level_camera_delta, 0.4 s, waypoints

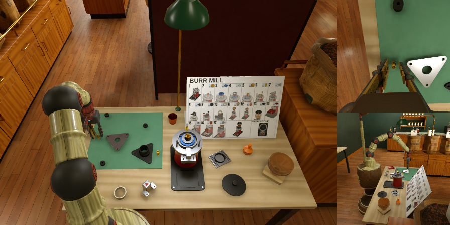R -422 1039 770, 0 100 -1, 100 0 1, 32. Base. Camera 1084, -1 75 67, 100 1 0

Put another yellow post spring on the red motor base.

R500500500500500500468
